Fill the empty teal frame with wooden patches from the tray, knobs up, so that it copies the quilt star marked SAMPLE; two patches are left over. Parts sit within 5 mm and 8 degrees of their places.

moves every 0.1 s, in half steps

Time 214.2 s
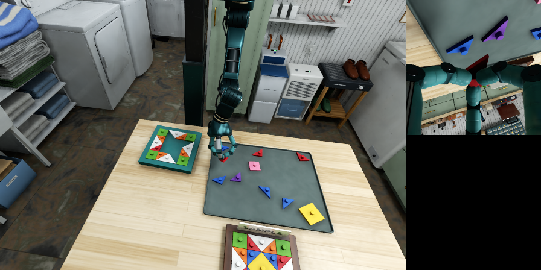C547 R523661371514579440571450450009t500488636i511506636m489507636e536636455

R431510543520476525500
R430510548521478522500
R432510551523478521500
R431510556527478520500
R432506558529478519500
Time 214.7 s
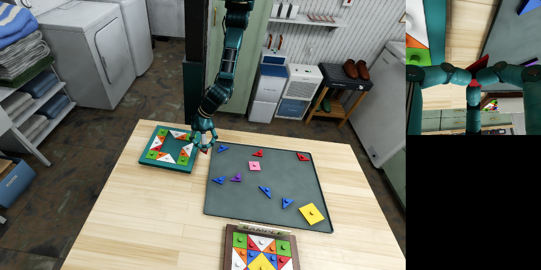C547 R505664385509591461587474459009t500488636i511506636m489507636e530637457

R432504562528480517500
R435504565530480517500
R437502571532482516500
R440500574533484513500
R445498574533484509500
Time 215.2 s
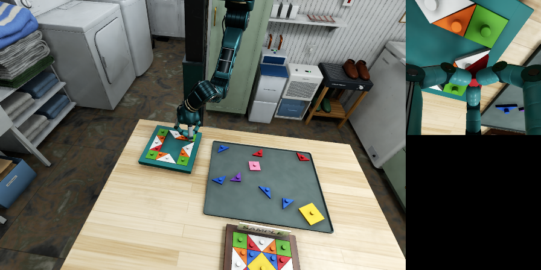C547 R488664404501599487595495470009t500488636i511506636m489507636e524639460

R447496569532482505500
R447498548520474503500
R445500525510468503500
R445502512503462501500
R448504509500462500500
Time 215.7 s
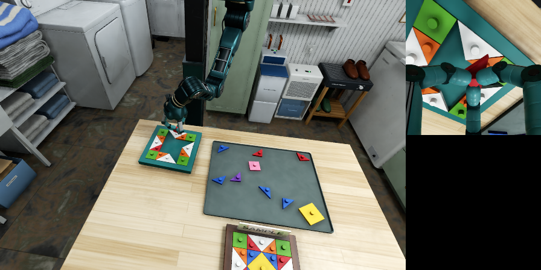C547 R474664413500600500600500496009t500488636i511506636m489507636e518639463

R452512509500462500500
R459520509498464501500
R471530507498474501500t500511493i482490483m518491484
R482534504498484501500
R493524503
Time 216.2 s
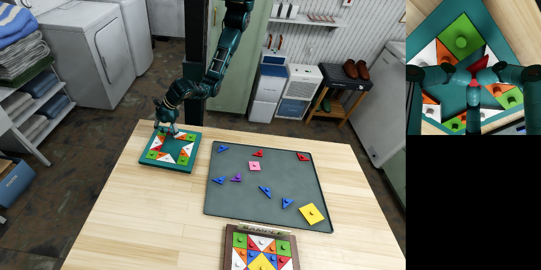C547 R466671415500600500598500519009t500488636i511506636m489507636e514642468

hold
hold
R500500500
R500502500
R500508500
R497514499
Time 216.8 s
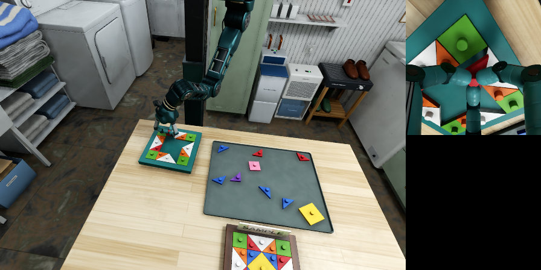C547 R466672415500600500598500519009t500488636i511506636m489507636e514643469

R497518499
R498516501
R500512500
R500510500
R501510502
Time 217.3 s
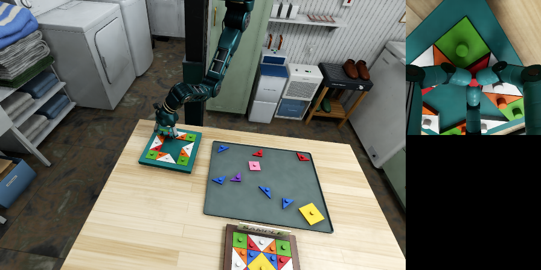C547 R466676415500600500598500519009t500488636i511506636m489507636e515644470

R500510504
R498506507
R498506507
hold
hold
R500500500t500508495i486492488m514493488
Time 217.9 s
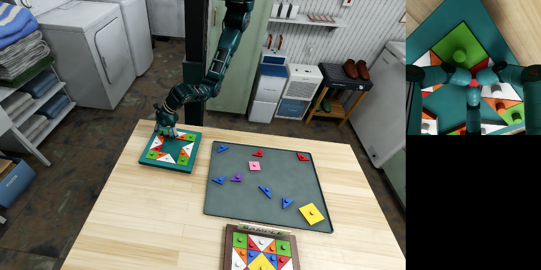C547 R465677416500600500598500519009t500488636i511506635m489507636e515645471

Rt500503498i495497496m505497496
R500498500t500499500i501500500m499500500
Rt500498500
Rt500498500i502501500m498501500
R500498500t500498500i502501500m498501500
Rt500494500i505503500m495503500
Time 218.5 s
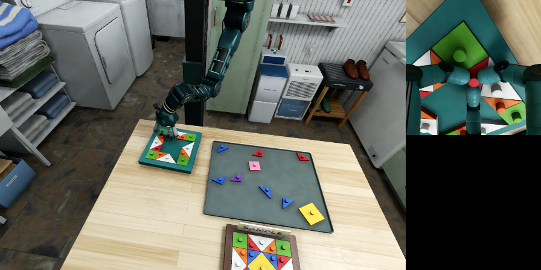C547 R465677416500600500598500519014t500486636i513508636m487508636e515645471

hold
hold
hold
R500476500
R501452497500504500500
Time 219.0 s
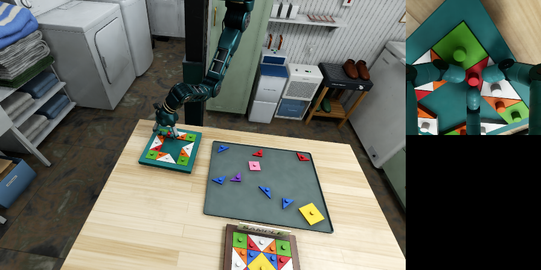C547 R465676416500600500598500519024t500480636i517510636m482510636e515644471

R503442490500518500500
R504450482502532499500
R506466476502540499500
R508482476500542500500
R512494476500542500500
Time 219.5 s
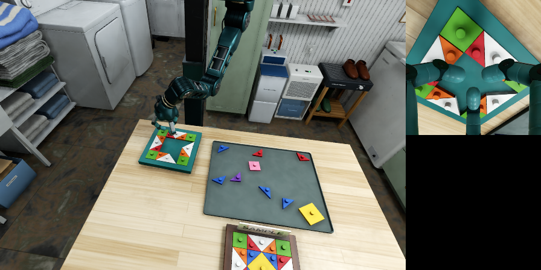C547 R467665411500600500600500493024t500480636i518510636m482510636e513636462

R515498477500540500500
R519500476500540500500
R521500475500540500500
R522500474500540500500
R525500476500538500500
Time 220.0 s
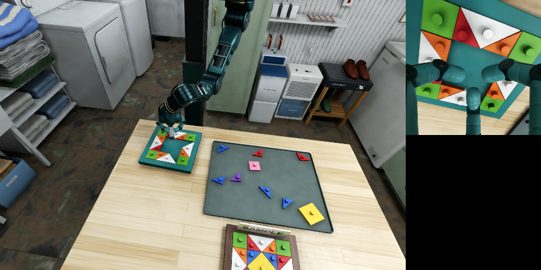C547 R471664405500600500591500458024t500480636i518510636m482510636e514628455

R520500480500530500500
R516498485500520500500
R508498493500510500500
hold
hold
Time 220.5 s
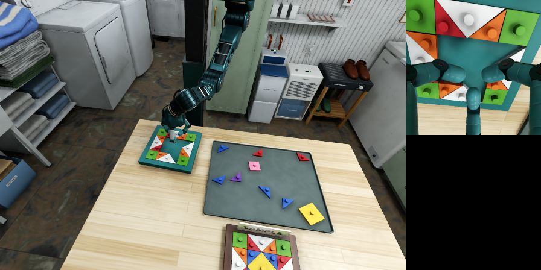C547 R475664402499600500583500444024t500480636i518510636m482510636e515623451

hold
B506500501
B516500503
B528500504
B539500504
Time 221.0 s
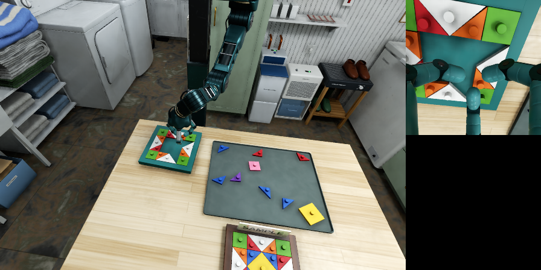C547 R484664400500600500584500445024t500480636i518510636m482510636e521623450

B549500506
B557500508
B563500511
B568500512
B570500514
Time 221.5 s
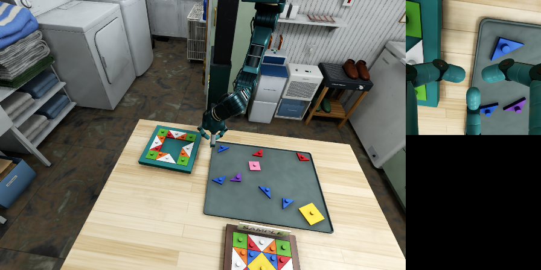C547 R519664396500600500586500448024t500480636i518510636m482510636e553623448

B571501514
B568501515
B564500513
B558500511
B550500511
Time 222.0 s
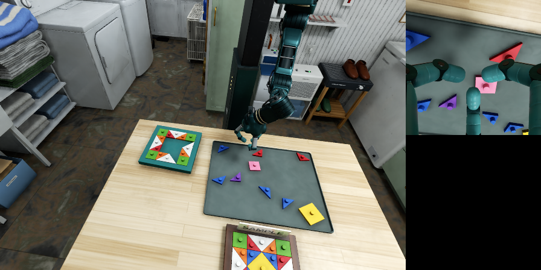C547 R558664393499600500588500452024t500480636i518510636m482510636e590623446

B540500510
B529500506
B518500504
hold
hold
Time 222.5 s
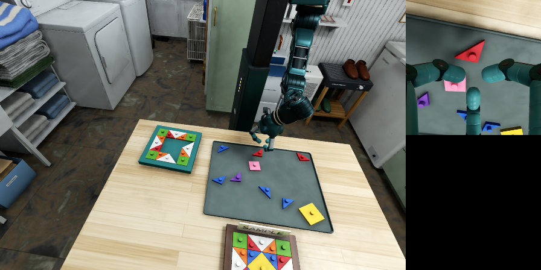C547 R571664393499600500589501454024t500480636i518510636m482510636e605623446

hold
hold
hold
R504518500 B500500500
R504538500
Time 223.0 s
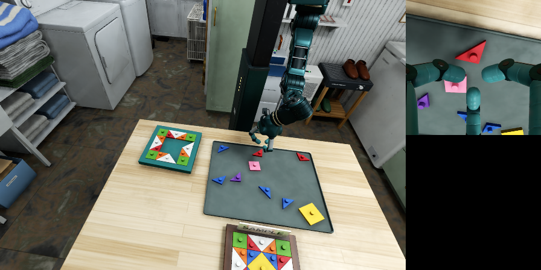C547 R571667393499600500589500454024t500480636i518510636m482510636e605624446

R503554501
R502554499
R501544502
R500530500
R500520500
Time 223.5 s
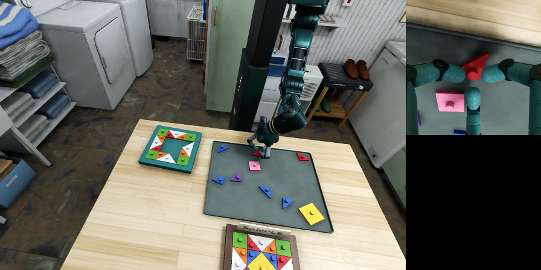C547 R571678393500600500589500454024t500480636i518510636m482510636e606626448

R500516500
R500512500
R500510500
hold
hold
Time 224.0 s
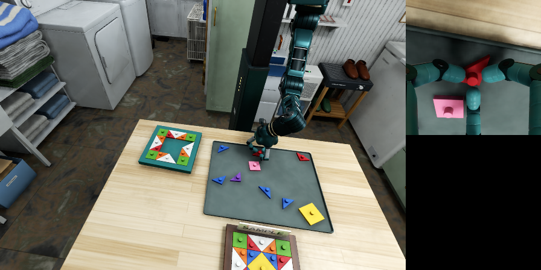C547 R571680393500600500589500454024t500480636i518510636m482510636e606627448

hold
Rt500505500i496498500m504498500
hold
hold
Rt500504500i496498500m504498500
Ri496498500m504498500
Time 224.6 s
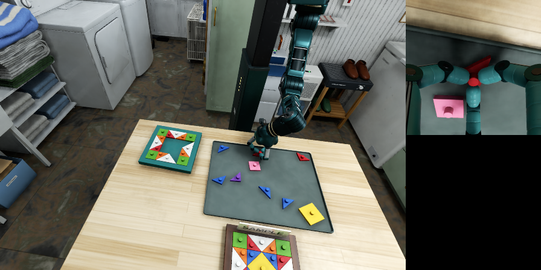C547 R571680393500600500589500454014t500485636i514508636m486508636e606627448

Rt500504500i496498500m504498500
Rt500499500i499500500m501500500
Rt500504497i493496495m507496495
Rt500509492i487492488m513492488
Rt500513490i482490484m518490484
hold
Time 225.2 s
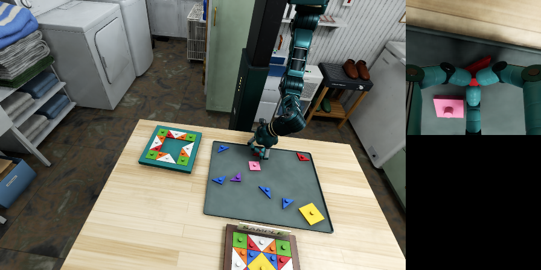C547 R571680393500600500589500454009t500488635i511506636m489507636e606627448

hold
R501480502
R502458499500498500500
R506436493500488500500
R512426487500476500500
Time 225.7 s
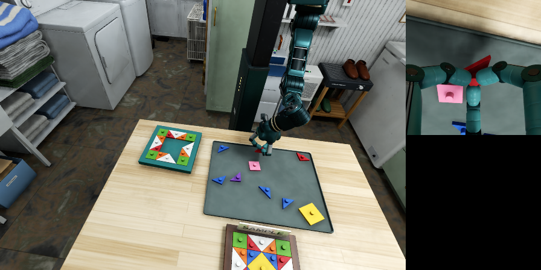C547 R572671392500600499591500459009t500488635i511506635m489507635e606626448

R518442480500466500500
R523466476500462500500
R526488477502460499500
R526496477500460500500
R528500477500458500500
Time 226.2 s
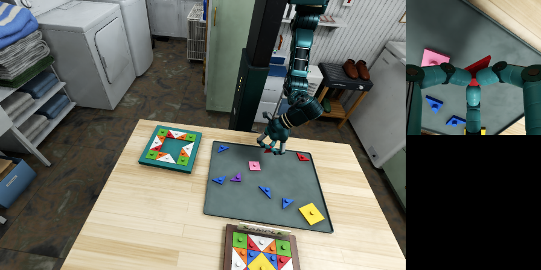C547 R578664386500600500600500492009t500488635i511506635m489507635e609626446

R529500476500460500500
R532500477500460500500
R533502479498460501500
R533500481498458501500
R537500480500458500500
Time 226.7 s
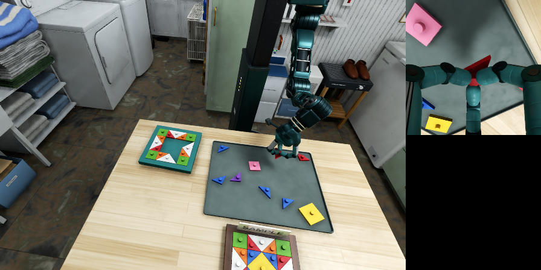C547 R586664381499600500596501528009t500488635i511506635m489507635e614628447

R537498480500460500500
R538500481500460500500
R540500483499460498500
R543500484499460498500
R544500486500460500500
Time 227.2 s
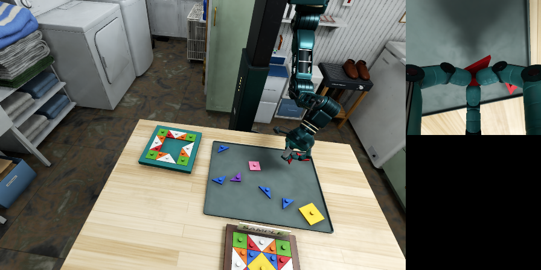C547 R596664376500600500580500560009t500488635i511506635m489507635e617630448

R546500487500460500500
R547500489498460501500
R546500491497460499500
R548500492499460498500
R548500492500460500500
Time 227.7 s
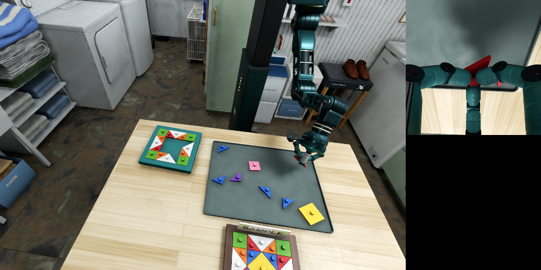C547 R608664373500600500554500584009t500488635i511506635m489507635e621632449

R549500494500460500500
R546500498500462500500
R536500499499470498500
R525500499499480498500
R513500500500490500500
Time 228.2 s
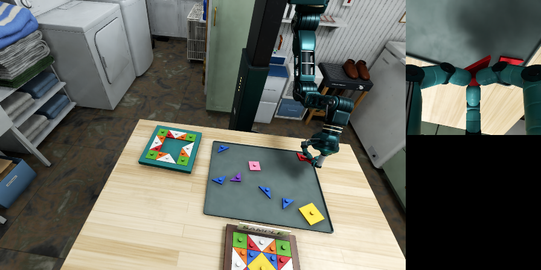C547 R618664372500600499530501596009t500488635i511506635m489507635e624634450

R504500500500496500500
hold
hold
hold
B495500499
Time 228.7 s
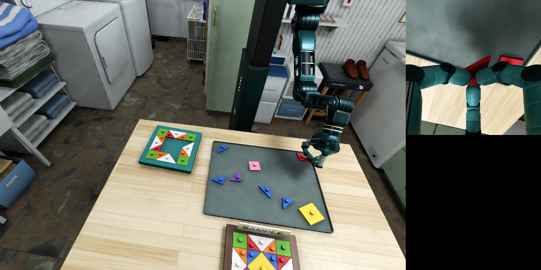C547 R618664372500600499529501596009t500488635i511506635m489507635e625634450

B487500497
B478500495
B469500492
B459500490
B451501489
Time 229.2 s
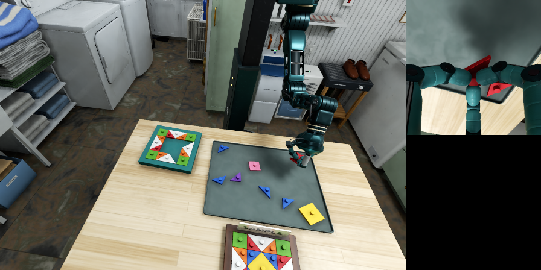C547 R600664372499600499531501595009t500488635i511506635m489507635e611634450

Rt500511493 B444501487
B439501486
B433501486
B430501484
B428501483
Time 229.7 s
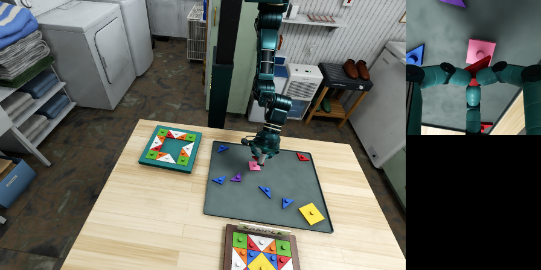C547 R559664374499600499536501593009t500488635i511506636m489507636e576634450

B426501483
B426501483
B427501483
B430501483
B434501485
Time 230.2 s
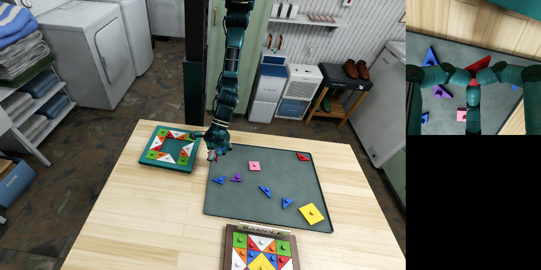C547 R513664378500600499542501591009t500488635i511506636m489507636e534634453

B439501486
B445501488
B452501489
B460500491
B469500494
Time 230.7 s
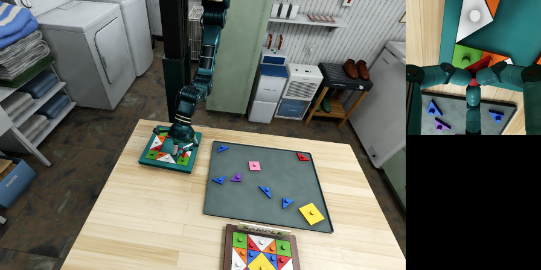C547 R482664382500600499545501589009t500488635i511506636m489507636e505634457

B478500495
B487500496
hold
hold
hold
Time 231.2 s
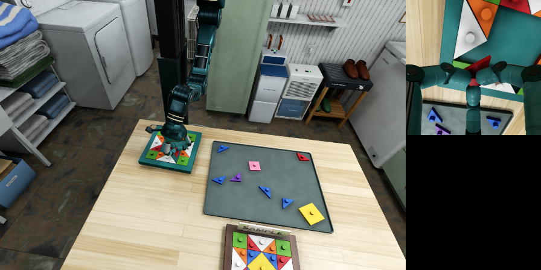C547 R477664383500600499546501589009t500488635i511506636m489507636e498634458

hold
hold
R493514503
R491528504500502500500
R493534505
